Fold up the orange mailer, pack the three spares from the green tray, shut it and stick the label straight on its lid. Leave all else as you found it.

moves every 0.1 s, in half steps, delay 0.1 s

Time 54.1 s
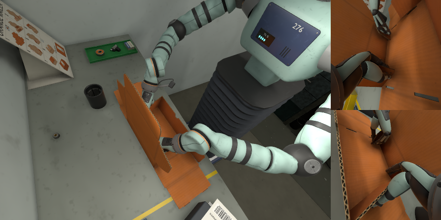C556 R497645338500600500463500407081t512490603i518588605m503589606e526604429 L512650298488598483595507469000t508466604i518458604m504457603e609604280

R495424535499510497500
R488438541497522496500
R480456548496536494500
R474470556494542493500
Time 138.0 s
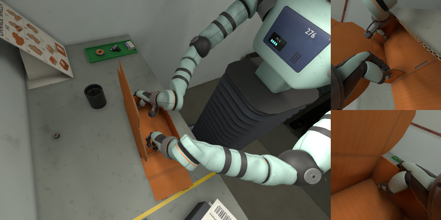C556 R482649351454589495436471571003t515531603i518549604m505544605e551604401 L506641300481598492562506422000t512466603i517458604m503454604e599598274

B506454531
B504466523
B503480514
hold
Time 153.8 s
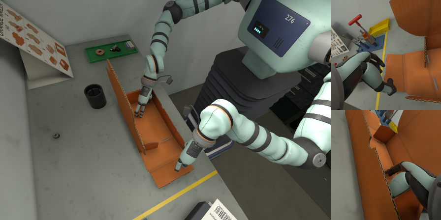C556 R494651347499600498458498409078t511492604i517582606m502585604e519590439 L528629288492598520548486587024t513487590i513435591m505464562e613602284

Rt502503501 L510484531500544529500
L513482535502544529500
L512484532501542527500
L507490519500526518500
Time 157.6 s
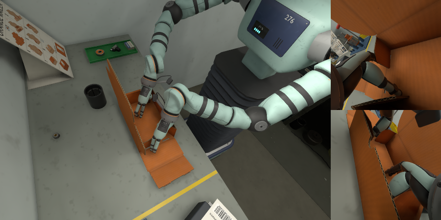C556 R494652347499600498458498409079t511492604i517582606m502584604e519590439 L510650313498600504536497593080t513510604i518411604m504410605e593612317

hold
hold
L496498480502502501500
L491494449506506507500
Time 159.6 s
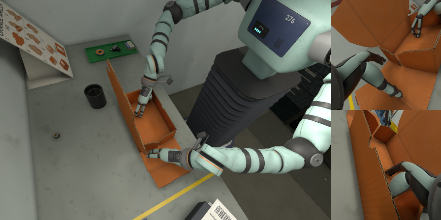C556 R495652347499600498458498409079t511492604i517582606m502584604e519590439 L516646295487596523599514496080t513511603i518411604m504410605e616607286

L484516563472524489500
L467510566478512490500
L455506558483502490500
L446502545486494491500
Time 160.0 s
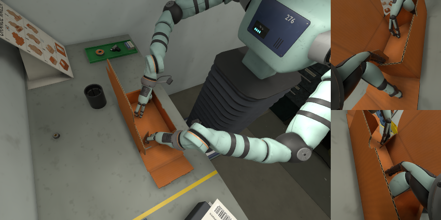C556 R495652347499600498458498409079t511492604i517582606m502584604e519590439 L512649308497600506598505479080t513511603i518411604m503411605e609607290

L456498528490494493500
L479498512
L494498504
Lm500499500
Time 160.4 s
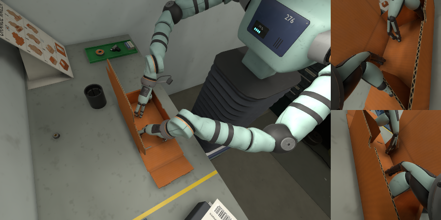C556 R494652347499600498458498409079t511492604i517582606m502584604e519590439 L505649312501600500598499482080t513511603i518411604m504411605e599605296

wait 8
Lm499499499
hold
hold
Lm500498500
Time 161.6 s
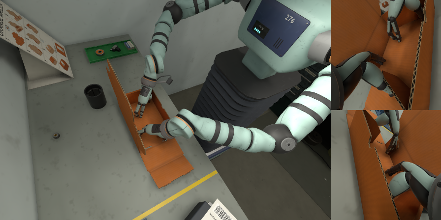C556 R494652347499600498458498409079t511492604i517582606m502584604e519590439 L505649313500600500598500482080t513511603i518411604m503411605e599605296

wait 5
Lm500500501
hold
Lm500501500
hold
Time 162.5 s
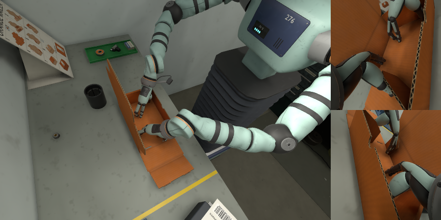C556 R494652347499600498458498409079t511492604i517582606m502584604e519590439 L505649313500600500598500482080t513511603i518411604m503410606e599605296

hold
hold
L510460493
L521422488500498500500
L528418482502492501500
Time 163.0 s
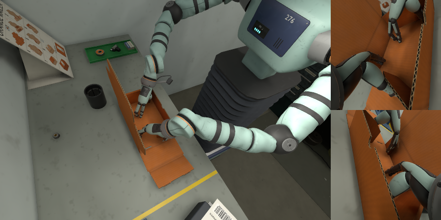C556 R494652347499600498458498409079t511492604i517582606m502584604e519590439 L506646312500600500598500482080t513511603i518411604m503411605e600604294

L531428477503484499500
L533446467504472500500
L536464457508460502500
L540476452509454500500e542510482
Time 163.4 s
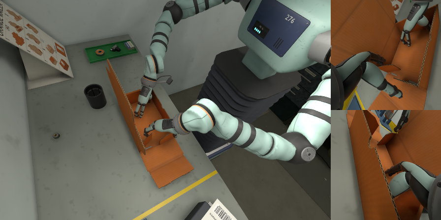C556 R494652347499600498458498409079t511492604i517582606m502584604e519590439 L512631308499600501600501492080t513511603i518411604m503411605e606601287

L544484448509454500500
L550496446506460501500
L558508443506468501500
L565518440507476499500
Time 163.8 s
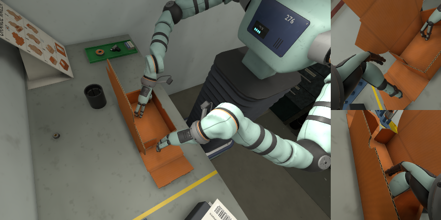C556 R494652347499600498458498409079t511492604i517582606m502584604e519590439 L522627297496600507597502525080t513511603i518411604m503410605e617603282

L571522438505482498500
L571524438504484500500
L565524442503486499500
L538514465501492498500
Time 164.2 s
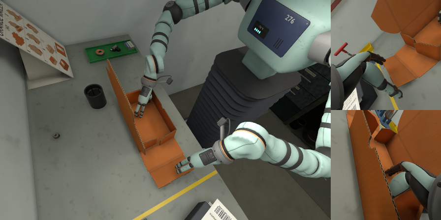C556 R494652347499600498458498409079t511492604i517582606m502584604e519590439 L537631284494599511591501542080t513511603i518411604m503410605e634604278

hold
L497500501
hold
hold
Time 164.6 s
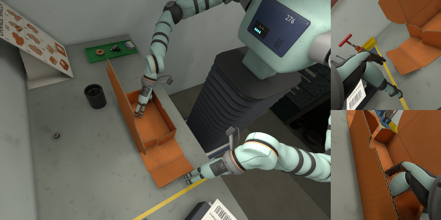C556 R495652347499600498458498409079t511492604i517582606m502584604e519590439 L544633277493599512588500547080t513511603i518411604m503410605e640603278

hold
hold
L496498503
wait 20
L500530491516500508500
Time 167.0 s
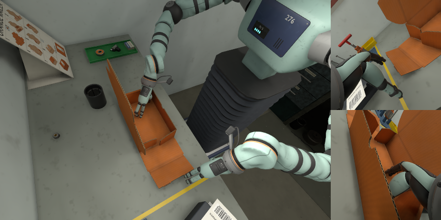C556 R495652347499600498458498409079t511492604i517582606m502584604e519590439 L544633278494599512588500547080t513511603i518411604m503410605e640603278

L502560481531500514500
L504568478535500519500
R504528506 L503564484535500519500
L496546498528498515500
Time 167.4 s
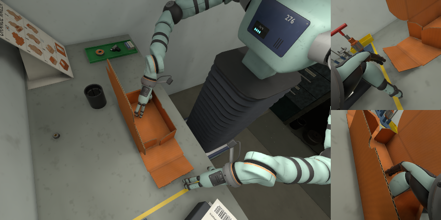C556 R495652347499600498458498409079t511492604i517582606m502584604e519590439 L544643275485594530589499546080t513511603i518411604m503410605e645607280

L489526515519498511500
L488508521510498507500
L488494521
L486486520500500500500
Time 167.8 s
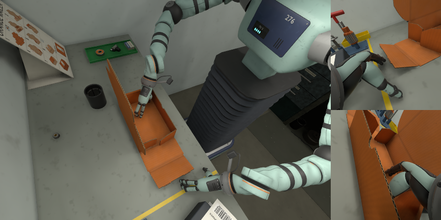C556 R495652347499600498458498409079t511492604i517582606m502584604e519590439 L543650277477587544588500547080t513511603i518411604m503410605e645611284

L486484520
L486492525
L484500530e489514515
L480506533
